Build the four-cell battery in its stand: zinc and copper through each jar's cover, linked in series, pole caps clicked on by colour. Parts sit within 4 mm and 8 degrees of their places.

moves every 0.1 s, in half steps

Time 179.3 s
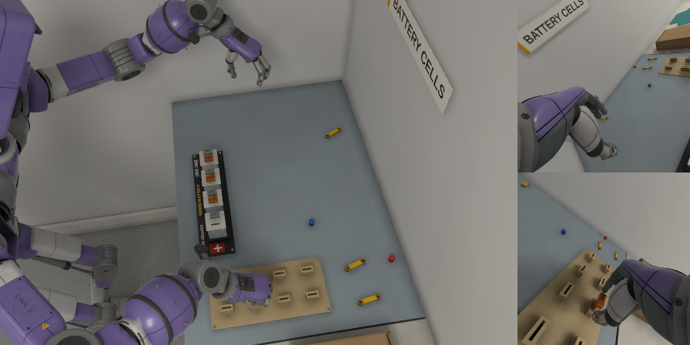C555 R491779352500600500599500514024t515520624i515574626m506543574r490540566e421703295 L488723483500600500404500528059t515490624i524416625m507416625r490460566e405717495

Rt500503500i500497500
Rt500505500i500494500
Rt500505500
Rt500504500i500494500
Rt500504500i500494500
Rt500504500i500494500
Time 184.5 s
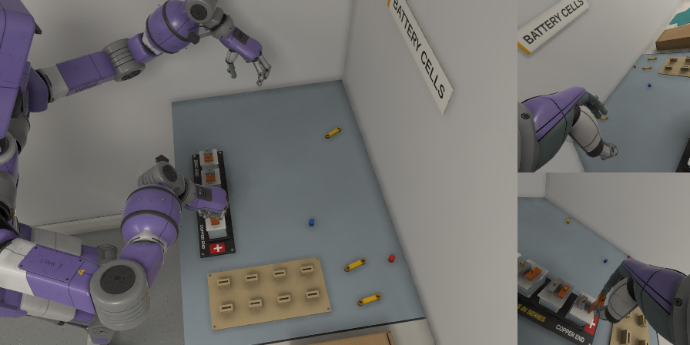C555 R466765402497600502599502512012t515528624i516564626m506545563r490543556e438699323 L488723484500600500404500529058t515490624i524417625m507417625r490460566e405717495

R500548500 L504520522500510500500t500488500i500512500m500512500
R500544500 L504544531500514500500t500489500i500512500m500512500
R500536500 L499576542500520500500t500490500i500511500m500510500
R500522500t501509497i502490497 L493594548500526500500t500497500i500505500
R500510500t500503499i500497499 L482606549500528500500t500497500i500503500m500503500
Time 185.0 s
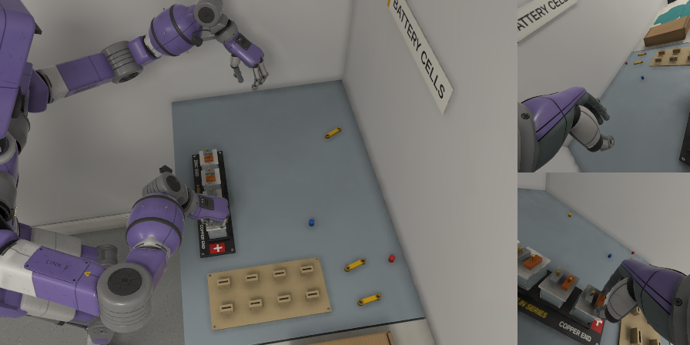C555 R466774402497600502599503512012t516528624i515564626m506545562r490543556e438705325 L488734491500600500408500540029t515476624i524432626m506431625r490460566e402721497

Rt500499500i500501500 L474608543500528500500t500500499
Ri500502500 L466612532500528500500t501494499i499504499m500504499r500500499
Rt500499500i500503500 L462610521500526500500t500499500i500501500m500501500r500500501
Rt500499500i499504500 L461612514500520500500t500495499i500503499m500503499r500500499
R500502500t500496500i500508501m500500502r500499502 L464614509500516500500t500501500i500498500m500498500r500500501
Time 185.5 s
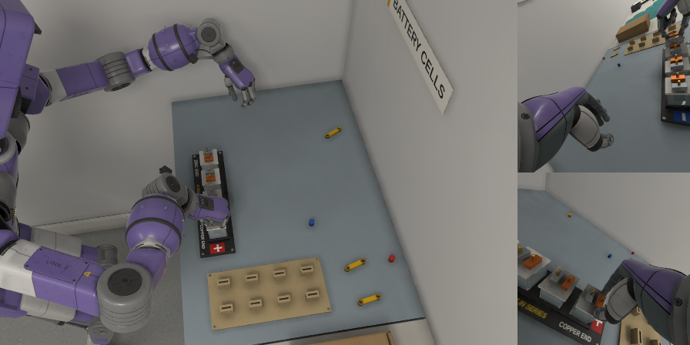C555 R466774402498600502599502512015t515525625i515565625m506545562r490543556e438705325 L480765499500600500422500562022t515472624i524435625m506435625r490460566e393732498

R500484500i500509501m500497504r500499505 L473604504500512500500
R501460498t500498500m500497506r500499505 L486588502t500502501
R503432490500502500500t500501500i500502500m500498508r500499505e498454486 L496562500
R504418479500504500500i500498500r500499505 L498540499
R510412458498510499500m500501505r500499504 L498518499
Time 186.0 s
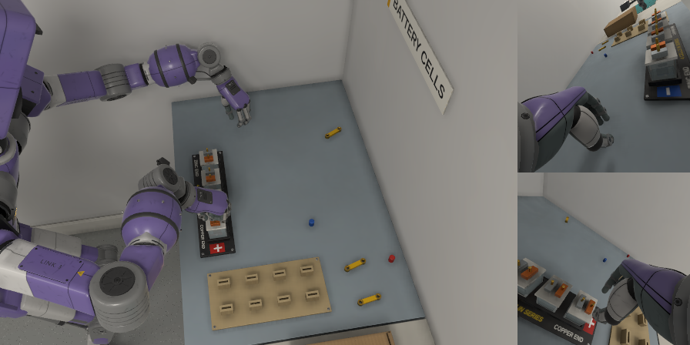C555 R466763400498600502599502511020t516523625i515573626m506542571r490541563e437697322 L476785500500600500425500566025t515473624i523433625m506433625r490460566e390739496

R516410438498514499500r500499503 L500506500
R519418422498516499500
R522426412498518499500i500499499
R523436406497520501500
R525438403498520499500m500500501
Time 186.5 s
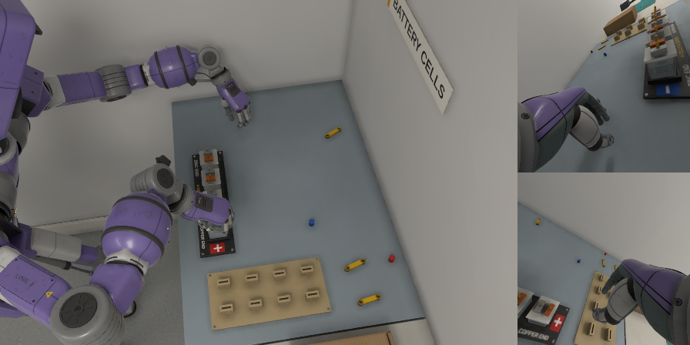C555 R471744383499600502600501498019t516523625i515571626m506543574r490540566e429688307 L476786500500600500425500566025t515473624i523433625m506433625r490460566e390739496

R526440401498520499500
R526440401498522499500e453476447
R525440403498522499500
R523444406498520499500 L500502500500502500500
R520454421498516499500
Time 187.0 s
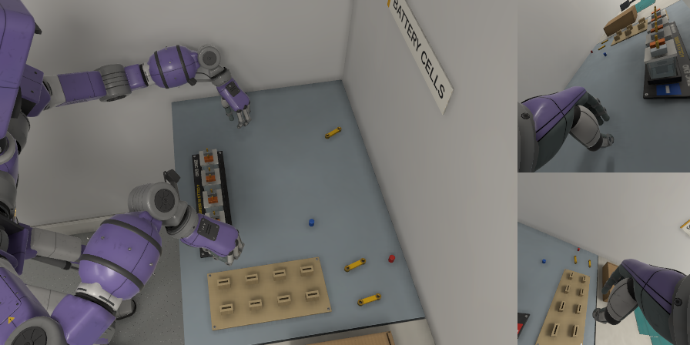C555 R478727355500600501598500478019t516523625i515570625m506543574r490540566e417683293 L476786500500600500425500566025t515473624i523433625m506433625r490460566e390739496

R515468440498512499500
R509486464498508499500
R505500480
R504506493500502500500
hold
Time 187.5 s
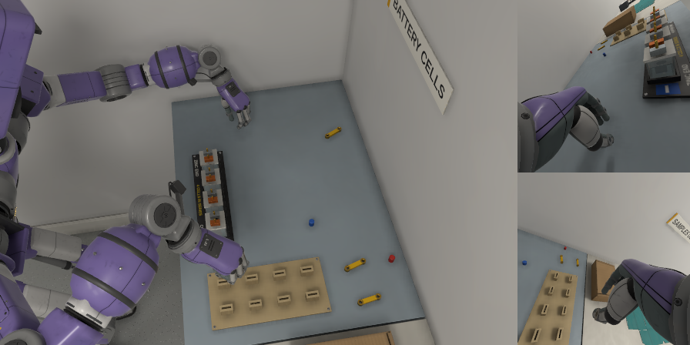C555 R480723346500600500596500472019t516523625i515570625m506543574r490540566e414684290 L476786500500600500426500567025t515473624i523433625m506433625r490460566e391738496

hold
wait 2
B501500500
B507501496
B518502490
B532504482
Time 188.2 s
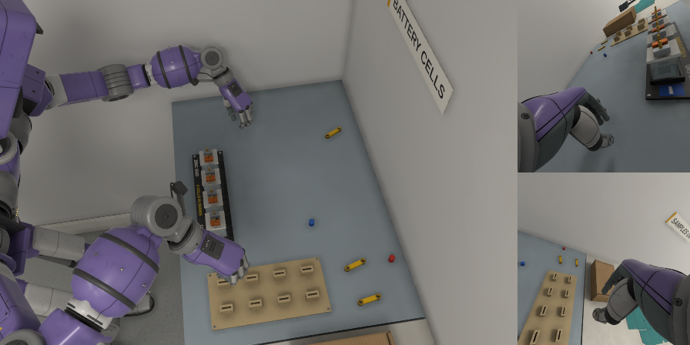C555 R482723345501600500596499470019t516523625i515570625m506543574r490540566e416684290 L479786499501600500426501568025t515473624i523433625m506433625r490460566e395738496

B545505476
B555506470
B562506466
B566506464
L501500498 B567506464
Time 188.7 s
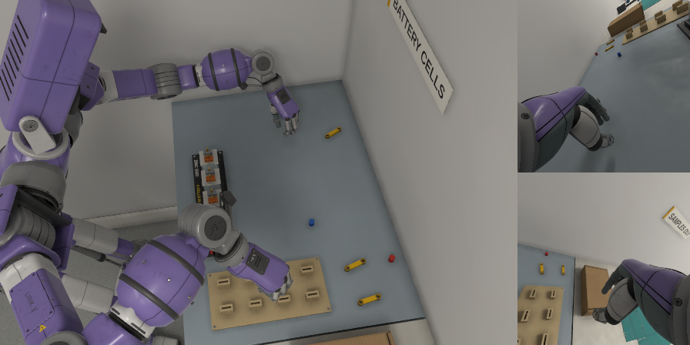C555 R504723336501600500592500460019t516523625i515570625m506543574r490540566e431684288 L517786490500600500434500575025t515473624i523433625m506433625r490460566e432738496

B565506465
B559506468
B550505473
B541504477
B528503484
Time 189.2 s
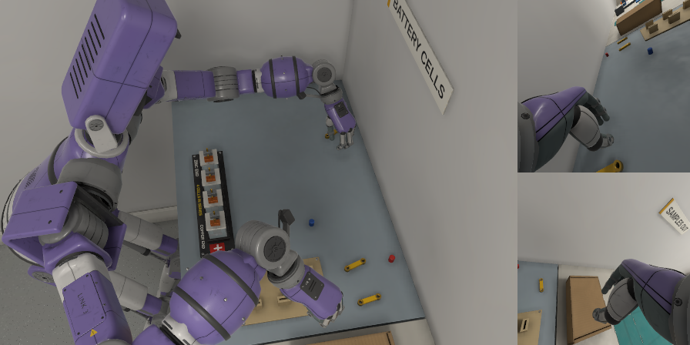C555 R526724325500600500587500451019t516523625i515570625m506543574r490540566e448684285 L556787476500600500442500582025t515473624i523433625m506433625r490460566e471738491

B515502491
hold
hold
hold
hold
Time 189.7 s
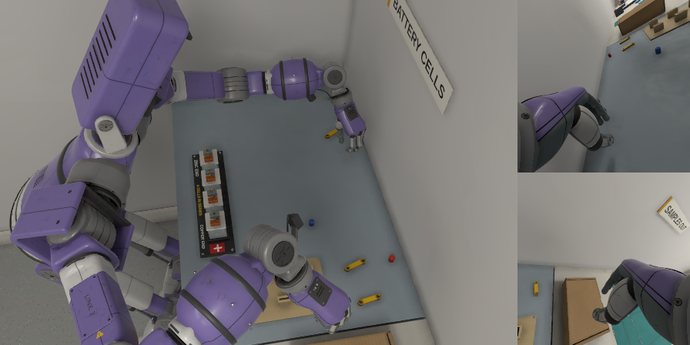C555 R527723323501600500586500449019t516523625i515570625m506543574r490540566e450684285 L560786474500600500444500583025t515473624i523433625m506433625r490460566e476738490

hold
hold
hold
L496492503
L495488509
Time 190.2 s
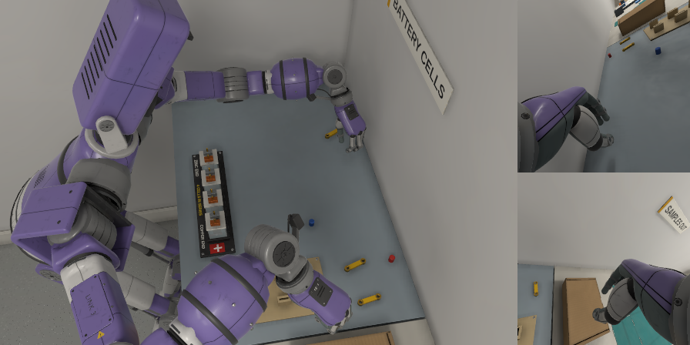C555 R528724323500600500586500449019t516523625i515570625m506543574r490540566e450684285 L560785474500600500444500583025t515473624i523433625m506433625r490460566e476738490

L490490524
L484496541
L477500562
L473504571
L477506562
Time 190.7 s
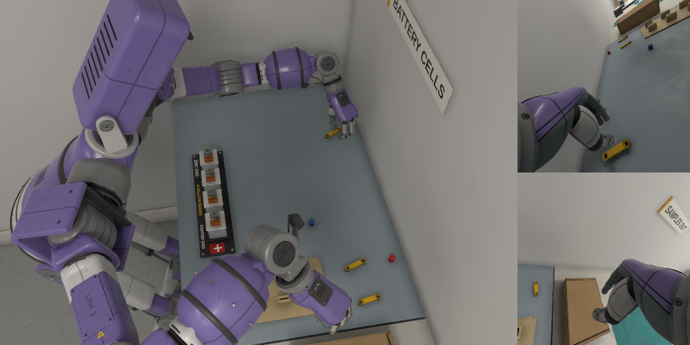C555 R528724323500600500586500449019t516523625i515570625m506543574r490540566e450684284 L555785487500600500444501583025t515473624i523433625m506433625r490460566e472737496

L484506546
L491510527
L494516512
L497514505
hold
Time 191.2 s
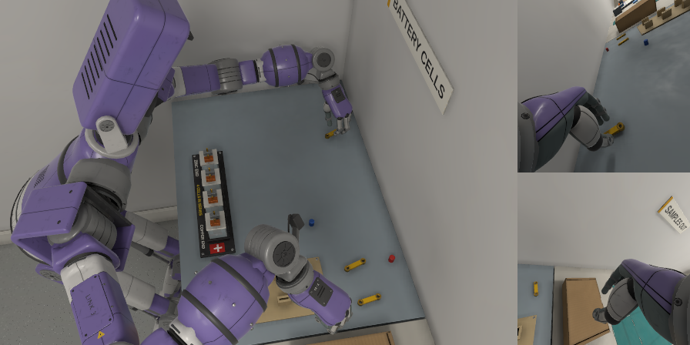C555 R528724323500600500586500449019t516523625i515570625m506543574r490540566e450684284 L553788493500600500444501583025t515473624i523433625m506433625r490460566e471737498

hold
hold
L500512500
L500522500500502500500
L500528500
L500526500
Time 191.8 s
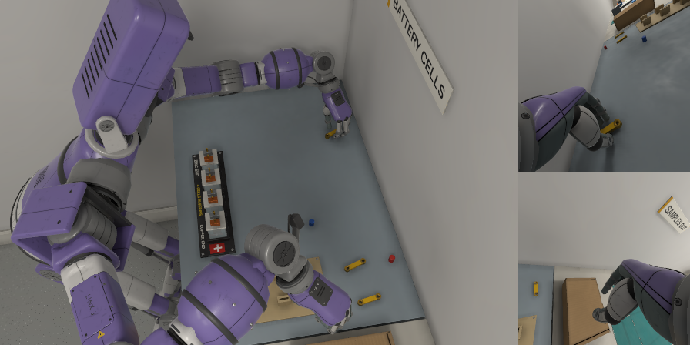C555 R528724323500600500586500449019t516523625i515570625m506543574r490540566e450684285 L553792493500600500444501583025t515473624i523433625m506433625r490460566e472737496

L500516500
hold
hold
Lt500497500i500501500m500502500
Lt500495500i500504500m500504500
Lm500504500
